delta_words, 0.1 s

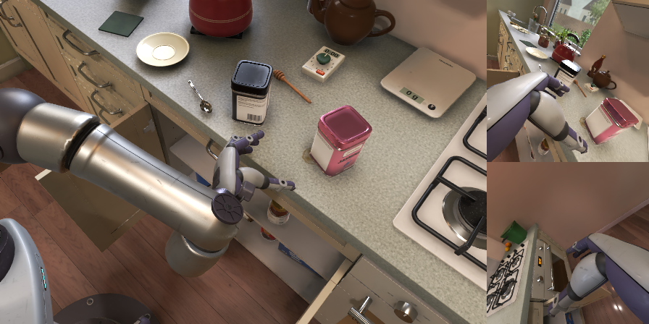R -89 484 18, 77 40 49, 39 31 -87, 106, tips 16 -12 136, 28 115 137, 6 116 138, -18 116 134. L 65 570 385, 79 44 43, 48 0 -88, 106, tips 16 10 136, 28 -113 138, 5 -114 138, -17 -114 134. Camera 1571, 2 83 56, 100 -2 0

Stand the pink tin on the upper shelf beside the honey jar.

R right 0i500500500r500500500 L right 28 up 17 away 13 tipaway 1 tipright 1t500500500i500500499m500500500r500500500
